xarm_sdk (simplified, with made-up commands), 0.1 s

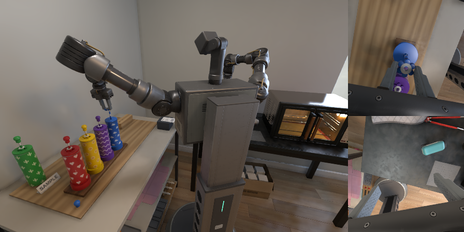R 564 -387 1114, 0 0 -100, 0 -100 0, 110. L 320 552 1167, 18 -9 -98, -45 -89 0, 34. Base. Camera -647 370 1532, 88 -21 -43, -24 -97 0
right.set_servo_cartesian([563.5, -386.5, 1114.1, -180.0, 0.0, 0.0])
right.set_gripper_position(850)
left.set_servo_cartesian([319.9, 551.7, 1167.2, 180.0, -11.6, -26.8])
left.set_gripper_position(259)
base.move(0.0, 0.0, 0.0)

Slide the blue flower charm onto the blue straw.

right.set_servo_cartesian([563.9, -386.4, 1114.0, -180.0, 0.0, 0.0])
left.set_servo_cartesian([333.3, 546.5, 1158.1, 180.0, -11.6, -26.9])
left.set_gripper_position(221)
